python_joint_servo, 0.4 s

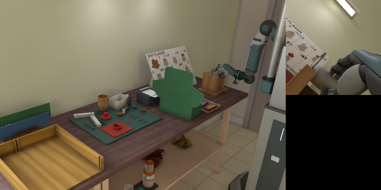R joints -89 53 125 -92 -1, 57 581 951, 2 84 -54, 0 54 84, 28, tips 16 23 125, 22 66 125, 4 67 125. Torso joints 666. Base. Camera -1781 -379 1613, 67 62 -40, 69 -72 5
arm.servo_j([-1.551, 0.929, 2.173, -1.603, -0.013])
arm.gripper.move(0.028)
arm.move_thumb(0.016, 0.023, 0.125)
arm.move_index(0.022, 0.066, 0.125)
arm.move_middle(0.004, 0.067, 0.125)
torso.move(0.666)
base.move(0.000, 0.000, 0.000)

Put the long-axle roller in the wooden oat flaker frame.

arm.servo_j([-1.552, 0.949, 2.163, -1.612, -0.013])
arm.gripper.move(0.013)
arm.move_thumb(0.017, 0.043, 0.120)
arm.move_index(0.021, 0.056, 0.122)
arm.move_middle(0.004, 0.061, 0.123)
base.move(0.000, 0.000, -0.001)
